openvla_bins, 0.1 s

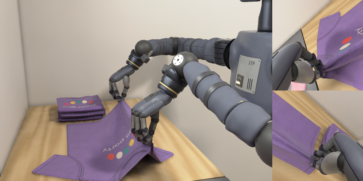R -65 32 1271, 2 97 23, -98 6 -20, 0, tips 15 38 125, 22 53 126, 2 51 125, -12 47 121, -28 49 109. L 26 128 858, 2 97 23, 98 -7 20, 1, tips 16 -37 126, 22 -53 126, 8 -53 127, -13 -47 121, -27 -49 109. Base. Camera 1226, -2 -97 -23

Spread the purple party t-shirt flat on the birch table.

130 118 126 128 128 128 0 128 128 128 128 128 128 128 128 128 128 128 128 128 128 128 130 118 126 128 128 128 0 128 128 128 128 128 128 128 128 128 128 128 128 128 128 128 128 128 128
